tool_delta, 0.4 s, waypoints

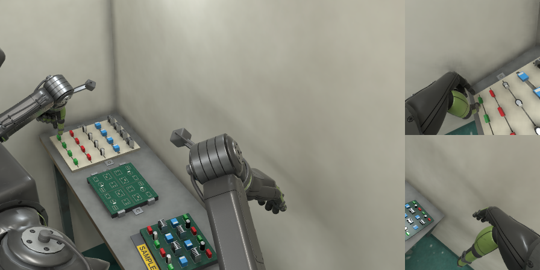R 111 631 616, 0 100 0, 74 0 68, 96, tips 15 -12 123, 21 106 124, 4 106 125, -13 107 122, -28 104 102. L -401 885 1209, 1 100 -1, 60 -1 -80, 11, tips 15 -28 125, 15 -65 125, 6 -44 75, -10 -40 66, -21 -39 59. Base. Camera 940, 3 59 81, 100 -6 0

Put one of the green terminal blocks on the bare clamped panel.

R500500500 L500499525501500503499t500500500i500499500m500500500l500500500 B500500500
